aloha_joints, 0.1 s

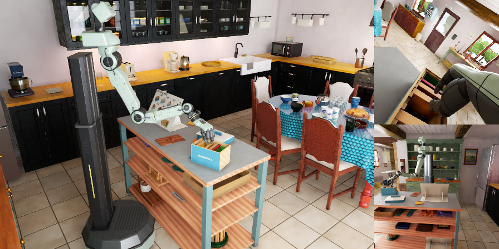R joints 6 17 90 -25 -67 35, 709 -135 157, 13 -10 -99, 76 -62 17, 8, tips 20 37 148, 21 77 150, 8 52 90, -13 49 80. Torso joints 822. Base. Camera 554 -1878 1007, 1 92 -39, 100 -1 -1
[0.103, 0.302, 1.564, -0.440, -1.176, 0.605, 0.07, 0.020, 0.037, 0.148, 0.021, 0.077, 0.150, 0.008, 0.052, 0.090, -0.013, 0.049, 0.080, 0.822, 0.000, 0.000, 0.000]

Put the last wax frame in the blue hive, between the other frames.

[0.103, 0.302, 1.565, -0.440, -1.176, 0.605, 0.08, 0.020, 0.036, 0.148, 0.021, 0.077, 0.150, 0.008, 0.052, 0.089, -0.013, 0.049, 0.080, 0.822, 0.000, 0.000, 0.000]
